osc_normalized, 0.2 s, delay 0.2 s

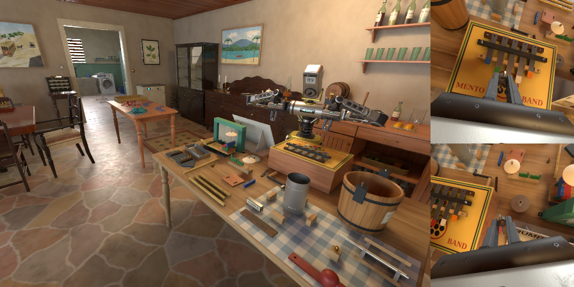R 417 -182 321, 54 11 -84, 21 -98 0, 17. L 418 185 321, 53 -11 -84, -21 -98 0, 17. Base. Camera 1896 289 729, -76 -52 -39, -57 82 2

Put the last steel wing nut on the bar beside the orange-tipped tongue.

[0.056, 0.119, -0.050, -0.029, 0.083, 0.168, 1.00, 0.102, 0.048, -0.047, 0.000, 0.087, 0.154, 1.00, 0.000, 0.000, 0.000]
